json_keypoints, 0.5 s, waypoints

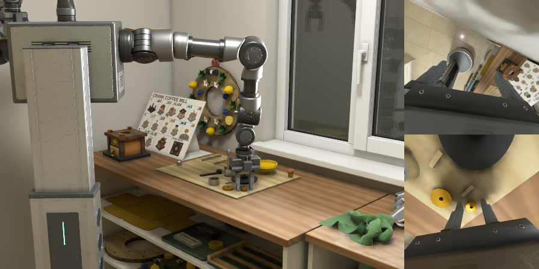R 106 -621 22, 0 0 -100, 19 -98 0, 41. L 409 307 564, -1 0 -100, 79 -61 -1, 110. Base. Camera -1752 -443 666, 97 -1 -23, -1 -100 -1
{"right": {"points": [106.3, -620.6, 141.8, 100.3, -591.1, 21.7, 111.8, -650.8, 21.9]}, "left": {"points": [409.8, 306.9, 683.5, 460.0, 267.5, 562.9, 357.4, 347.3, 564.1]}, "base": [0.0, 0.0, 0.000]}

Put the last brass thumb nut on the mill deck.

{"right": {"points": [106.3, -620.7, 141.7, 104.0, -610.9, 21.7, 108.1, -631.2, 21.8]}, "left": {"points": [410.2, 306.9, 683.3, 460.4, 267.5, 562.7, 357.8, 347.3, 564.0]}}
